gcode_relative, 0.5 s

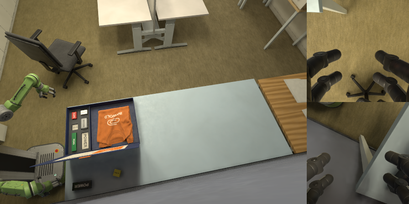R 428 -272 80, 1 1 -100, 88 47 1, 77, tips 18 -46 146, 18 46 146, -18 47 147, -18 -47 147. L 371 476 130, 0 0 -100, -100 -2 0, 47, tips 18 32 147, 18 -32 147, -18 -32 146, -18 31 146. Base. Camera 1122 -343 1459, 9 41 -91, 98 -17 2

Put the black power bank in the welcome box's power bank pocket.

T1 G91 G1 X18.6 Y-2.5 Z-0.1 A0.7 B-0.5 C15.0 S77.1
T2 G91 G1 X0.0 Y0.0 Z0.0 A0.0 B0.0 C0.0 S47.0
